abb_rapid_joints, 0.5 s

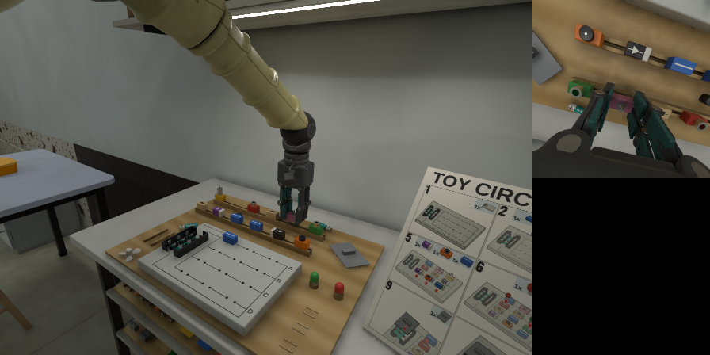R joints 118 15 -23 65 17 -54 -7, 869 -593 861, 0 0 -100, 46 89 0, 33. Torso joints 596. Camera 197 -602 1213, 93 12 -35, 13 -99 1
MoveAbsJ [117.9,15.1,-23.2,65.1,16.7,-53.9,-6.6], vmax, fine, tool0;
g_MoveTo 33.0;
Set_torso [595.6];

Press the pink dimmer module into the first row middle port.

MoveAbsJ [126.4,12.3,-24.0,79.0,16.1,-48.7,-7.4], vmax, fine, tool0;
g_MoveTo 24.1;
